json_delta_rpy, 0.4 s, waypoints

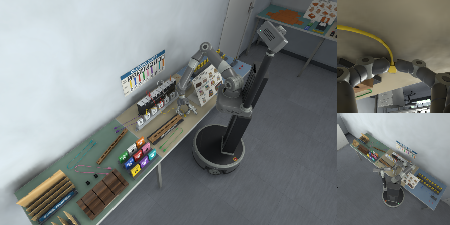R 426 106 7, -25 34 -91, -91 -41 10, 8, tips 0 -19 158, 30 116 165, 0 12 160, -30 107 171. Base. Camera 295 1301 1442, 15 -63 -76, -97 -23 0

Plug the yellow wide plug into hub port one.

{"arm": {"position": {"x": 4.5, "y": 2.2, "z": 35.0}, "rotation": {"roll": -2.3, "pitch": -2.0, "yaw": 2.9}, "grip": 0.00, "thumb": {"thumb_x": 0.0, "thumb_y": 13.9, "thumb_z": -8.2}, "index": {"index_x": 0.0, "index_y": -7.6, "index_z": 5.7}, "middle": {"middle_x": 0.0, "middle_y": -21.2, "middle_z": -13.6}, "ring": {"ring_x": 0.0, "ring_y": 1.2, "ring_z": -1.0}}, "base": {"forward": 0.1, "left": 0.0, "turn_left": 0.0}}
